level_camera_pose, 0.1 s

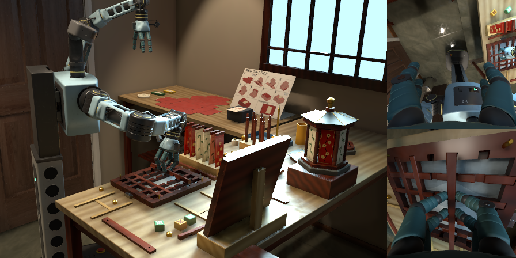R -113 717 1683, -23 95 -23, 68 32 65, 8, tips 19 -12 130, 19 12 130, -19 12 130, -19 -12 130. L -247 262 2107, 0 100 0, 45 0 -90, 112, tips 19 66 131, 19 -66 131, -19 -66 131, -19 66 131. Base. Camera 765, 0 30 95, 100 -2 0
R472679671477595477568532565008t500500500i500500500m500500500r500500500 L438565777500600500545500410112t500500500i500500500m500500500r500500500 B500500500

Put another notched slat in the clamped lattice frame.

R472680671478595477569532565000t500513494i500479490m500479490r500521490
